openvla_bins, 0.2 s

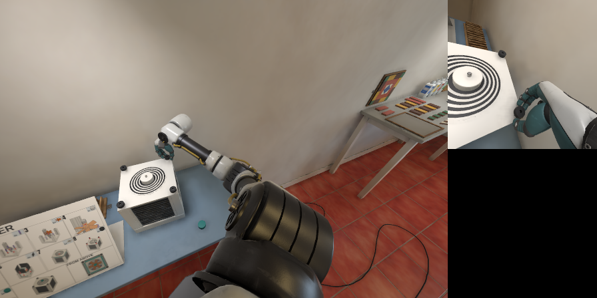R -268 34 809, -1 74 67, -92 -27 29, 25, tips 15 24 125, 23 66 126, 6 62 126, -10 40 66, -21 39 60. Base. Head -64 42. Camera 795, 0 -74 -67

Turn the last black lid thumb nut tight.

128 128 128 128 129 128 13 128 131 127 128 124 127 128 130 128 128 128 128 128 128 128 128 128 128 128 128
